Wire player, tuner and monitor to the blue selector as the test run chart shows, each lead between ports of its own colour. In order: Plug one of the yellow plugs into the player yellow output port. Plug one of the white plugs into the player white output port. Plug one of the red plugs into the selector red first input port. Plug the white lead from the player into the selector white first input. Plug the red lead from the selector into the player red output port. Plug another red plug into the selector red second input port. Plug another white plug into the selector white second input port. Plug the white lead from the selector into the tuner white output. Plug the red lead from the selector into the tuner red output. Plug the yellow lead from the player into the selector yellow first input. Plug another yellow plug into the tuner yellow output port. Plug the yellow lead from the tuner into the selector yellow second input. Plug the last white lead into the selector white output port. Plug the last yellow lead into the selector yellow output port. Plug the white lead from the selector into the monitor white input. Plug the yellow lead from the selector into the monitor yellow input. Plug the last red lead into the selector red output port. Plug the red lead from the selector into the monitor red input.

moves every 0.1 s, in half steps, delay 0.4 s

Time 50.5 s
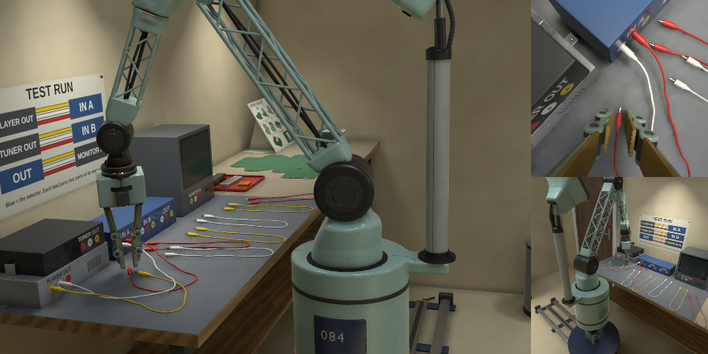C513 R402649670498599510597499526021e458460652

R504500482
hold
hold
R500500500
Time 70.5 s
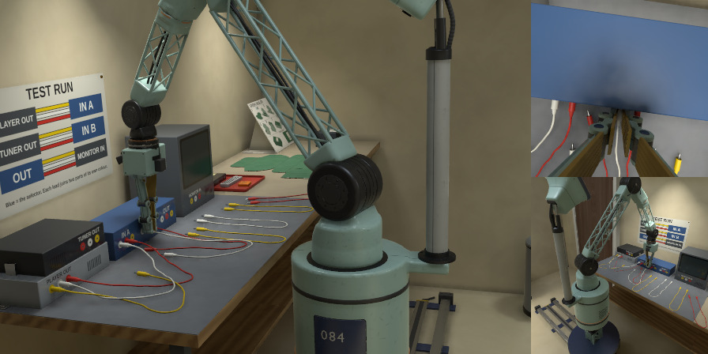C513 R406643729498600500533500594011e466464689

hold
hold
R504498498500500498511
R504500498500500500500
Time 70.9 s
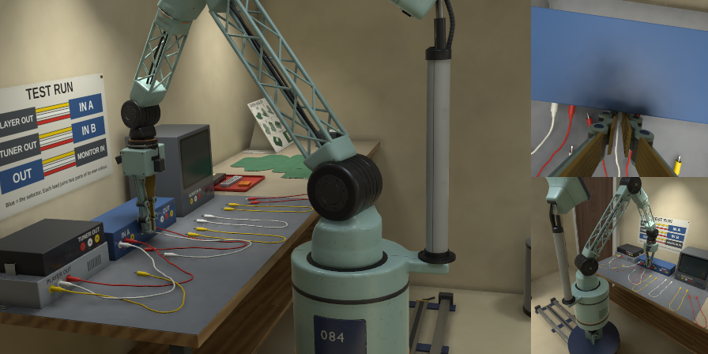C513 R405643729496600501533500594011e466464689

hold
hold
R502490496
R509472489
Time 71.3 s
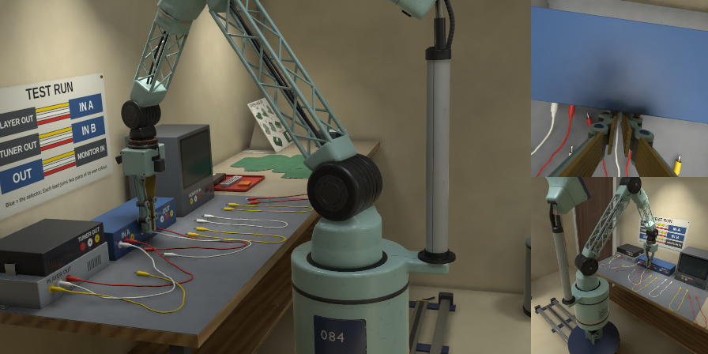C513 R405643729497600501533500594012e466464689

R519454474500498500504
R529444453500496500500
R538454432500494500500
R543472416500492498500
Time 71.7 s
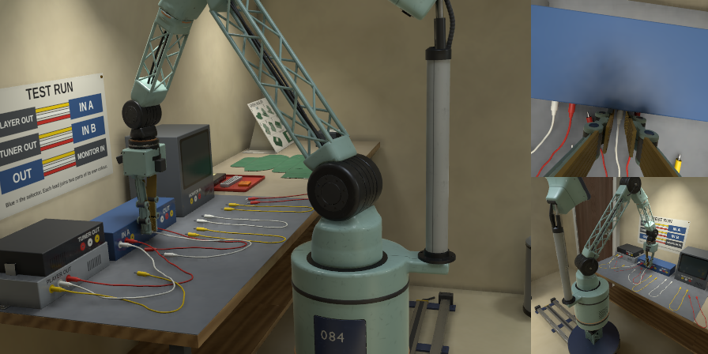C513 R405643729497600501533500594022e467464688

R542490412498490498500
R538496414496490498500
R532498427496490498500
R524500446496492498500
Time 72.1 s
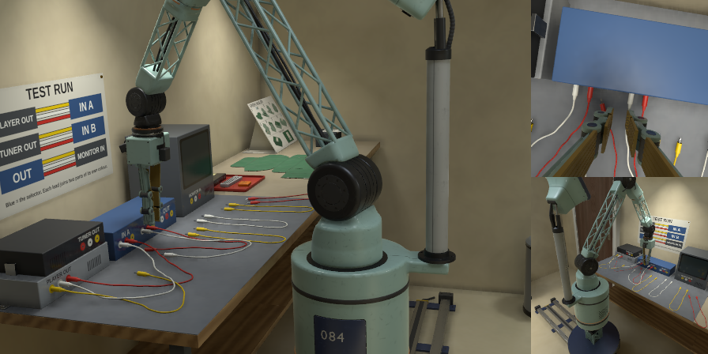C513 R411633720496600502531500595026e476456679

R516500468
hold
hold
hold
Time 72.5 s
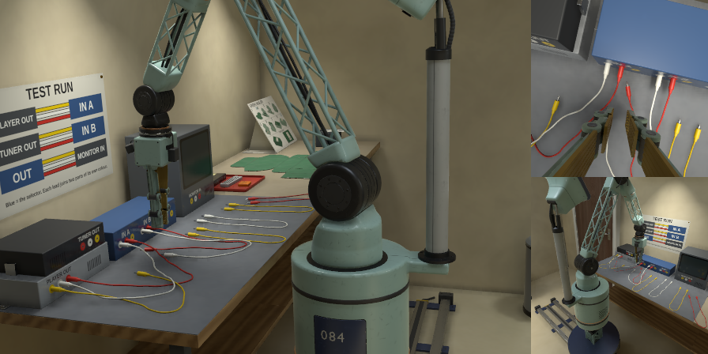C513 R419631703496600502524499597026e483450669

hold
R504516498
R510536497500502500500
R514558498
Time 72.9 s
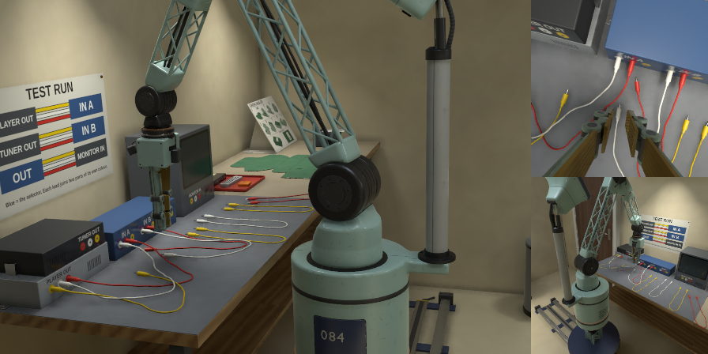C513 R421631699496600501522500598026e484449667

R517566496500502500500
R515566496500502500500
R510556497500502500497
R506544499500502500497
